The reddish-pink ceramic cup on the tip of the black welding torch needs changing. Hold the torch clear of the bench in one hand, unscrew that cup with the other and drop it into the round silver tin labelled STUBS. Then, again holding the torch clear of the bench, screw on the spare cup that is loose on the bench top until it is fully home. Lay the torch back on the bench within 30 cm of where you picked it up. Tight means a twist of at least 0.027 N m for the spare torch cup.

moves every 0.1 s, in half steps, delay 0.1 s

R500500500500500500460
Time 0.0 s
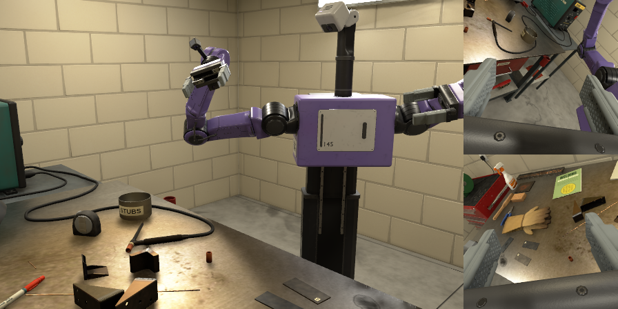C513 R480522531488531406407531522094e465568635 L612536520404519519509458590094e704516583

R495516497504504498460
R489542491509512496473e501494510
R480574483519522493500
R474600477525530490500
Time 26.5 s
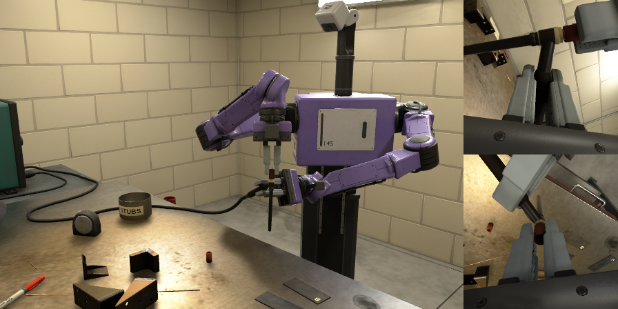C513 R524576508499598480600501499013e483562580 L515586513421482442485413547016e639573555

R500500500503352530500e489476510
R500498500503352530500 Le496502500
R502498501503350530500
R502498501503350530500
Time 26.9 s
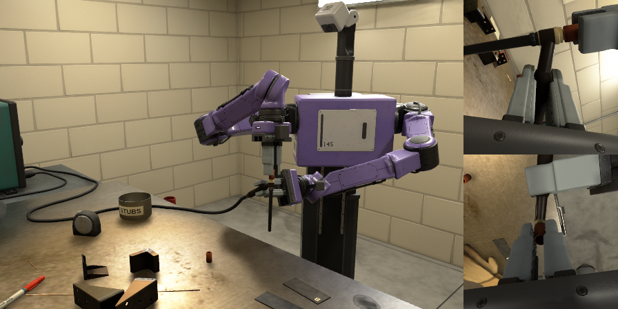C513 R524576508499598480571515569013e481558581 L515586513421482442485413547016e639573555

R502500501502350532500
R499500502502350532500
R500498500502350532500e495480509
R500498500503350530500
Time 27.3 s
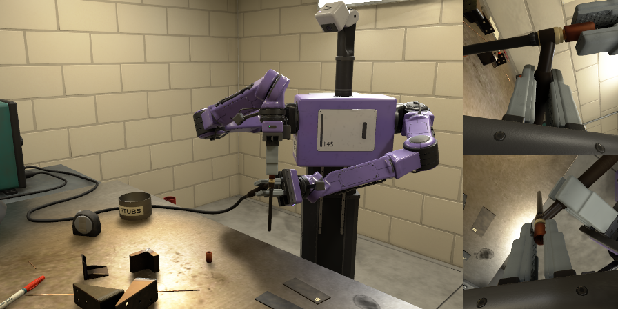C513 R524576508499598480498520598013e480554583 L515586513421482442486413547016e639573555

R500498500503350530500
R500498500501350529500
R500500500500350531500
R500500500500350531500
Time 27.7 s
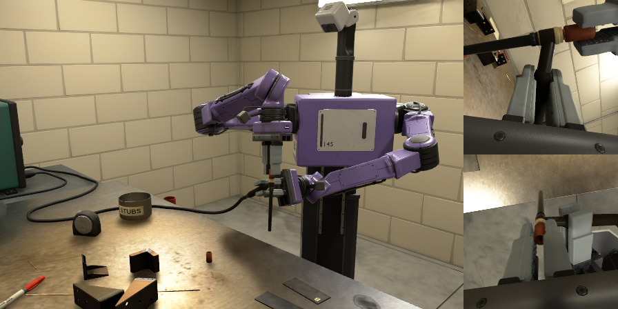C513 R524576508499598481426512566013e480550584 L515586513421482442485413547016e639573555

R500498500500350531500
R500498500501350529500e497484508
R500498500501350529500
R502500501501350529500
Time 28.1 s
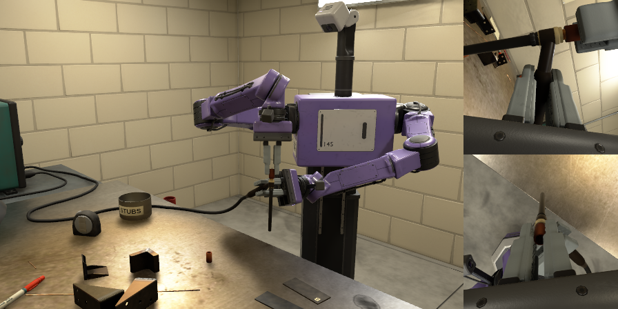C513 R524576508498598480400497494013e479547585 L515586513421482442485413547016e639573555

R502498501501350529500
R502498501503350530500
R502498501503350530500e501486503
R500500500503348530500
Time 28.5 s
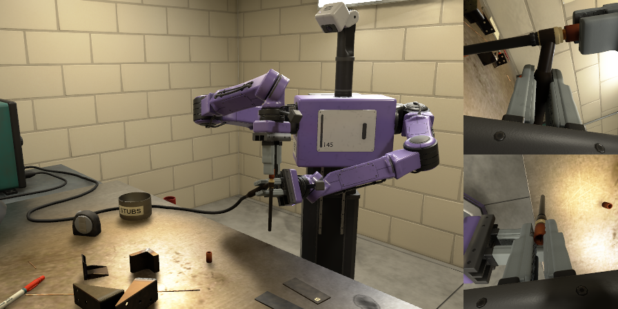C513 R524576508499598479436483425013e479544586 L515586513421482442485413547016e639573555

R500500500503348530500
R500500500503350530500
R500498500503350530500
R502498501502350532500
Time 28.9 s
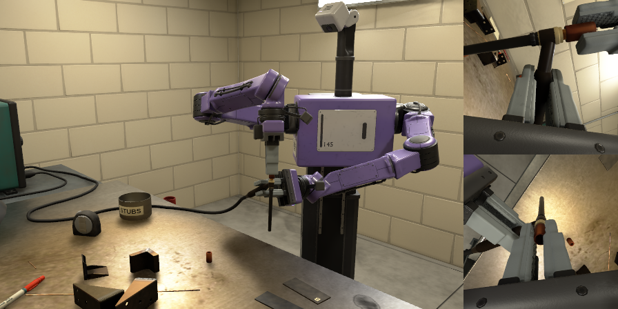C513 R524576508499598480512480403013e479542587 L515586513421482442485413547016e639573555

R502498501502350532500e500490504
R500500500501354529500
R500500500500382523500
R500500500499414516500
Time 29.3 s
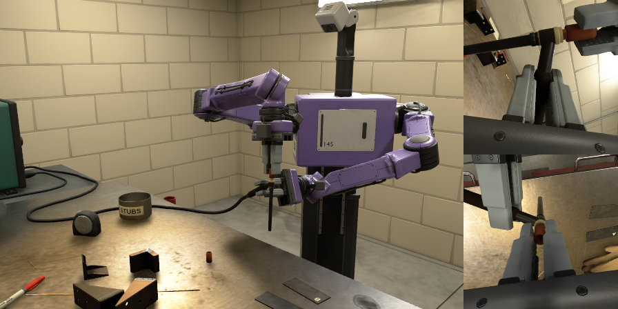C513 R524575508499598480580489441013e479539587 L515586513421482442485413547016e639573555

R500500500500442512500
R500500500501454510500
R500498500501460510500
R500498500502462508500
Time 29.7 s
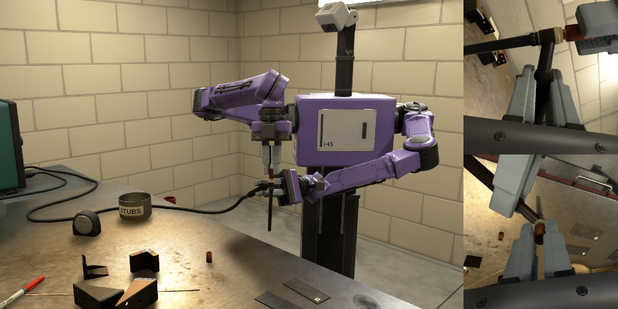C513 R524576508499598480596495471013e479538588 L515586513421482442486413547016e639573555

R504500500502460508500e506472506
R502500501500466507500e511444516
R500498500500476504500e512442519
hold
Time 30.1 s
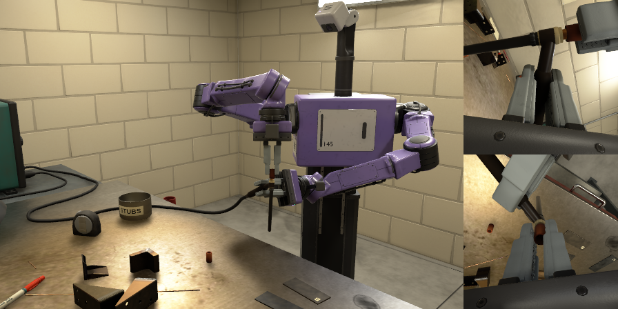C513 R524576508499598480600499491013e480535589 L515586513421482441486413547016e639573555

hold
hold
hold
hold
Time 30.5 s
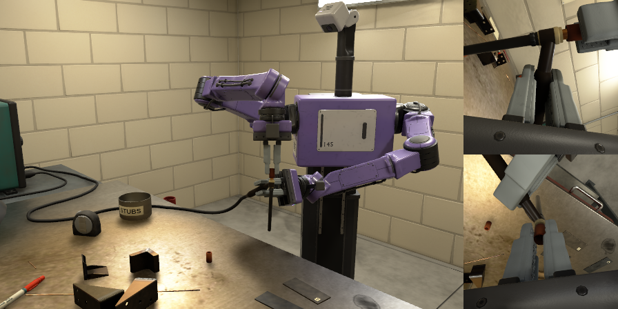C513 R524575508499598480600500494013e481530590 L515586513421482442486413547016e639573555

R501494503e502490504
R501488503e505480508
R502484504e510468511
R502478504e515458514
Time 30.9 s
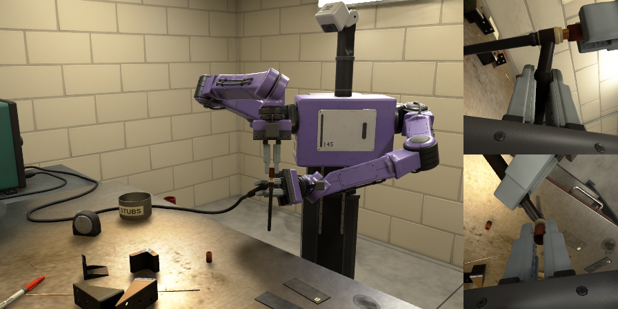C513 R524575508499598480600500494013e481529591 L515586513421482442486413547016e639573555

R501470506e524436522
R499466506e525436525
R499468506e520450522
R498478503497502501500
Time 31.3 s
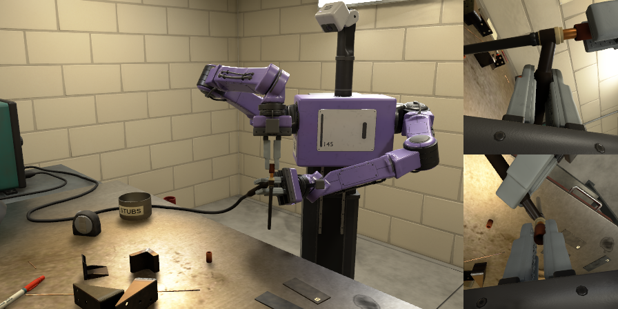C513 R524572509499598480600500494013e484521593 L515585513421481442486414549016e639573555

hold
hold
R500500500500500500500
R500500500
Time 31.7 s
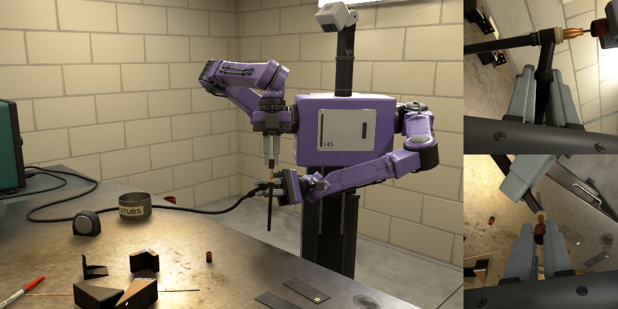C513 R523570509499598479600500493013e486518595 L515586513421482442486413547016e639573555

R501496503500502500500
R499478506500516496500
R495462511500534493500
R476458523496550491500
R451468538493560493500
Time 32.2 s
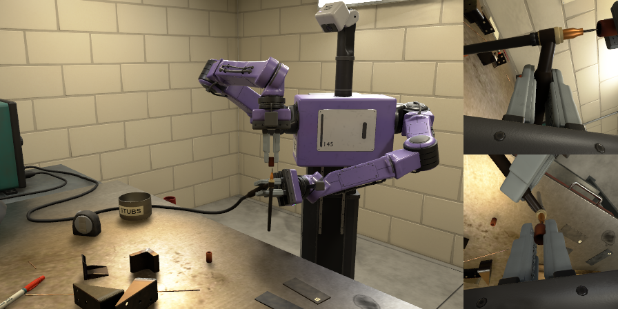C513 R523567509499598479599498487013e486517596 L515586513421482442486413547016e639573555

R415494553489562495500
R386518566487562499500
R368534573483560501500e417594592
R359542575482560503500e415630591
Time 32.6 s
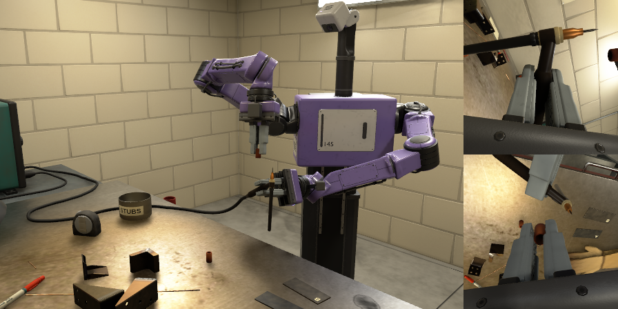C513 R513564516495597475590494457013e479520605 L515586513421482442486413547016e639573555

R358546577482560503500e424660585
R356546578483562504500e442668582
R355546579483562504500
R351546582482564506500e481652580
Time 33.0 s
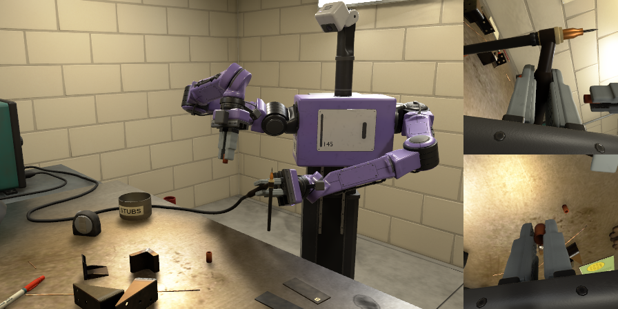C513 R491571527486594469573488432013e466541619 L515586513421482442485413547016e639573555

R352546583482564506500
R351546584482564506500
R350546586483564504500
R350546586485562505500
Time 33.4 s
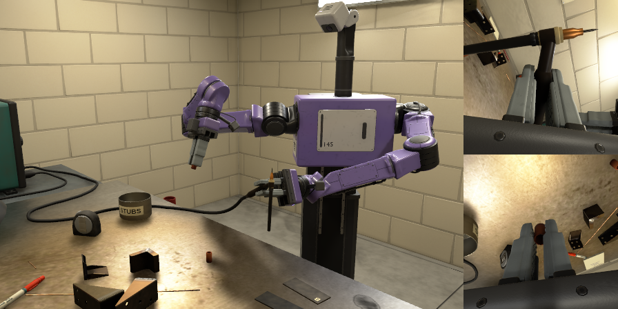C513 R469578539474590466548481414013e464564631 L515586513421482442486413547016e639573555

R351552584485560505500
R355560582485558505500
R362576575488550504500
R372592567488542504500e541576544
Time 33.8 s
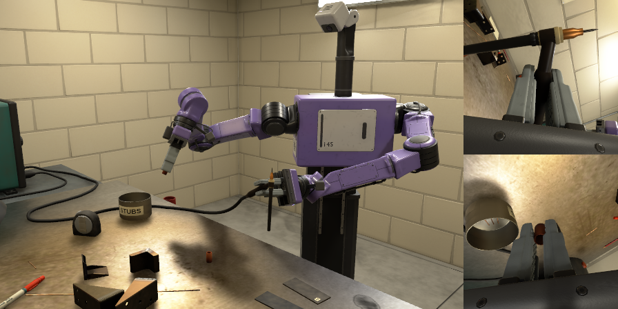C513 R446585551462587468519473405013e468578642 L515586513421482442486413547016e639573555

R388604555491534504500e542572535
R403606546493526503500e541568525
R423594537496520502500e534554517
R440576529496514502500
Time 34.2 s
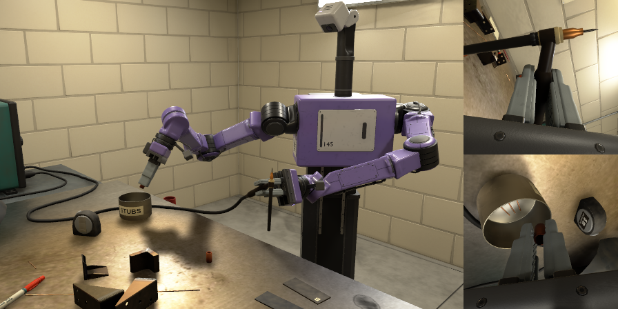C513 R428600560455585472499468405013e474589648 L515586513421482442485413547016e639573555

R461550518
R479528511499504502500
hold
hold
